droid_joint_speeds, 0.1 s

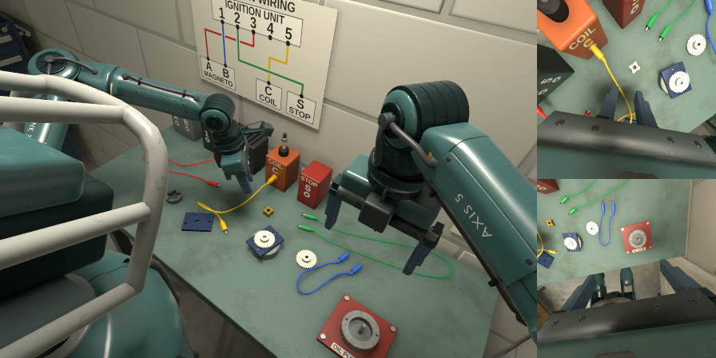R joints 152 45 -119 106 -46 98 -127, 360 -210 286, 0 0 -100, 0 -100 0, 110. L joints 120 38 -117 104 108 -62 8, 481 118 100, 17 -21 -96, -79 -61 -1, 28. Torso joints 326. Base. Camera 56 -249 665, 58 42 -70, 61 -80 3

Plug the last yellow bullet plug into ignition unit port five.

[0.00, 0.00, 0.00, 0.00, 0.00, 0.00, 0.00, 0.00, -0.18, 0.29, 0.27, 0.21, 0.16, -0.20, -1.34, 0.74, 0.000, 0.000, 0.000, 0.00]
